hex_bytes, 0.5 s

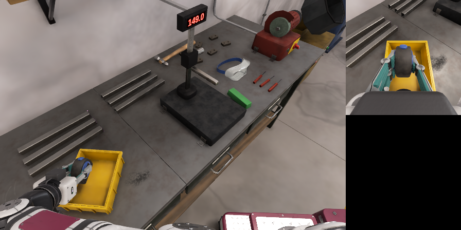R -293 581 259, 5 68 74, 100 1 -7, 31. Camera 662, -1 77 63, 100 1 0

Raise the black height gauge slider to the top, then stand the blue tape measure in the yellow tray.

70C894989800800800D1D
